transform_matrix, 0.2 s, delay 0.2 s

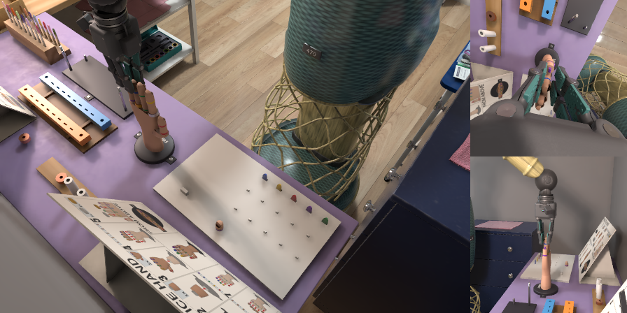R 654 -200 1059, 0 1 -100, -100 -5 0, 18. Camera 952 375 1628, -44 -37 -82, -67 74 2
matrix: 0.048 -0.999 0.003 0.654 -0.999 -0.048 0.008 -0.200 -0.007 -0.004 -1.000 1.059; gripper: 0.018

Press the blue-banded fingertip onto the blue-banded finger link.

matrix: 0.046 -0.999 0.003 0.654 -0.999 -0.046 0.009 -0.200 -0.009 -0.004 -1.000 1.059; gripper: 0.000
